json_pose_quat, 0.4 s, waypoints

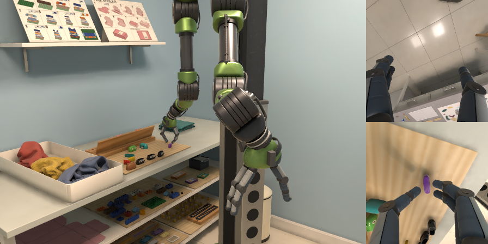R 81 -514 53, 0 0 -100, -80 60 0, 24, tips 0 -21 145, 12 20 147, -12 20 146. L 253 741 270, 0 0 -100, -100 0 0, 126, tips 0 75 145, 12 -74 147, -12 -74 147. Base. Camera 662 1355 632, -33 -92 -23, -94 34 -1
{"right": {"position": [0.081, -0.514, 0.053], "rotation": [0.001, 0.448, -0.894, -0.001], "gripper": 0.024, "thumb": [0.000, -0.021, 0.145], "index": [0.012, 0.020, 0.147], "middle": [-0.012, 0.020, 0.146]}, "left": {"position": [0.253, 0.741, 0.270], "rotation": [0.002, 0.707, -0.707, 0.000], "gripper": 0.126, "thumb": [0.000, 0.075, 0.145], "index": [0.012, -0.074, 0.147], "middle": [-0.012, -0.074, 0.147]}, "base": [0.000, 0.000, 0.000]}

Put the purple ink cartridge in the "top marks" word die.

{"right": {"position": [0.081, -0.515, 0.036], "rotation": [-0.001, 0.450, -0.893, -0.001], "gripper": 0.012, "thumb": [0.000, -0.015, 0.145], "index": [0.012, 0.012, 0.147], "middle": [-0.012, 0.014, 0.146]}, "left": {"position": [0.253, 0.740, 0.270], "rotation": [0.001, 0.707, -0.707, 0.000]}}
